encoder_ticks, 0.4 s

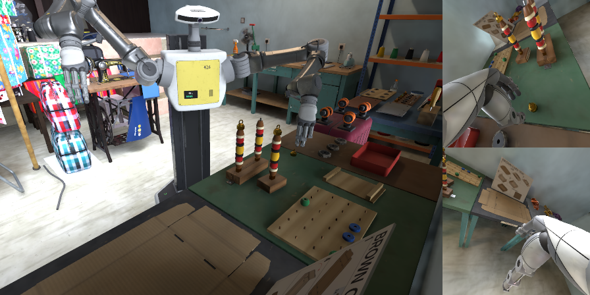R joints 29 147 -46 117 -33 33 162, 424 -472 1079, 0 0 -100, 100 0 0, 104, tips 9 -10 133, 25 112 135, 7 113 135, -11 113 131. L joints 81 88 -93 129 66 -36 39, 583 288 869, 0 0 -100, -84 55 -1, 38, tips 14 -24 134, 26 -78 135, 7 -78 135, -11 -43 71. Torso joints 586. Base. Camera 1362 -345 1305, -84 32 -44, 35 94 1
2381,3717,1523,3382,1674,2428,3896,104,9,-10,133,25,112,135,7,113,135,-11,113,131,2967,3045,994,3512,2797,1641,2488,38,14,-24,134,26,-78,135,7,-78,135,-11,-43,71,586,0,0,2048

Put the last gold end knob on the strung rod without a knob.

2381,3717,1523,3382,1674,2428,3896,104,9,-10,133,25,112,135,7,113,135,-11,113,131,2959,3040,996,3516,2778,1639,2505,38,14,-23,134,26,-78,135,7,-78,135,-11,-44,70,586,0,0,2048
